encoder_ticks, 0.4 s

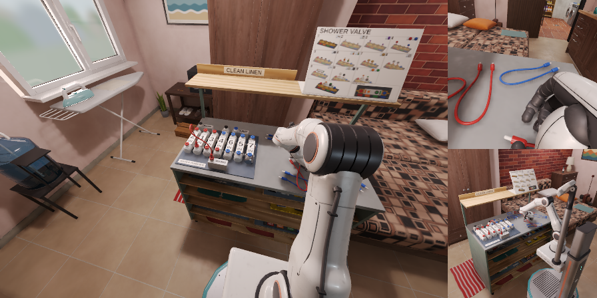R joints -3 30 100 -76 64 136, 705 -136 887, 43 -13 -90, -24 -97 2, 21, tips 24 35 155, 25 93 157, 9 62 105, -14 57 94, -31 55 85. Torso joints 470. Base. Head 14 43. Camera 22 176 1541, 71 17 -69, 23 -97 0
2012,2392,3188,1188,2782,3597,21,24,35,155,25,93,157,9,62,105,-14,57,94,-31,55,85,470,0,0,2048,2202,2542

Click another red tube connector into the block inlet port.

2016,2397,3193,1187,2763,3611,13,24,41,155,25,90,157,9,62,106,-14,57,94,-30,55,85,470,0,0,2048,2202,2542
